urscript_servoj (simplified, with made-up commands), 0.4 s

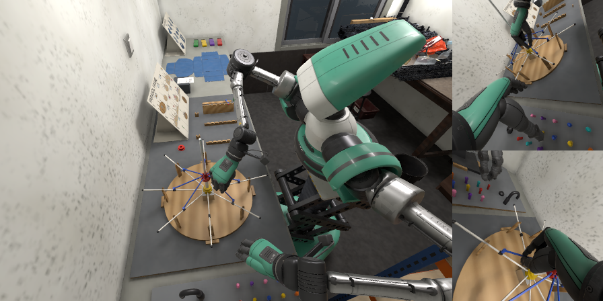R joints 128 23 -110 118 66 -51 67, 457 82 153, 10 -1 -99, 76 65 7, 0, tips 16 38 124, 17 53 126, 7 44 68, -10 41 61, -21 40 55. L joints 65 113 -52 124 130 -58 -49, 379 349 177, 0 1 -100, -57 82 1, 96, tips 15 12 123, 21 -106 124, 4 -106 125, -12 -107 122, -28 -104 102. Torso joints 174. Base. Camera 494 516 826, -8 -68 -73, -99 14 -2
right: servoj([2.2385, 0.3963, -1.9214, 2.0547, 1.1469, -0.8986, 1.1699])
right: rq_move(255)
right: set_thumb([0.016, 0.038, 0.124])
right: set_index([0.017, 0.053, 0.126])
right: set_middle([0.007, 0.044, 0.068])
right: set_ring([-0.010, 0.041, 0.061])
right: set_little([-0.021, 0.040, 0.055])
left: servoj([1.1407, 1.9731, -0.9123, 2.1633, 2.2674, -1.0153, -0.8605])
left: rq_move(0)
left: set_thumb([0.015, 0.012, 0.123])
left: set_index([0.021, -0.106, 0.124])
left: set_middle([0.004, -0.106, 0.125])
left: set_ring([-0.012, -0.107, 0.122])
left: set_little([-0.028, -0.104, 0.102])
set_torso([0.174])
set_base([0.000, 0.000, 0.0000])

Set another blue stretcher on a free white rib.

right: servoj([2.1929, 0.4312, -1.9319, 2.0619, 1.0967, -0.8509, 1.2006])
right: set_thumb([0.016, 0.043, 0.123])
right: set_index([0.017, 0.049, 0.125])
right: set_middle([0.007, 0.044, 0.069])
set_base([0.000, 0.000, 0.0001])
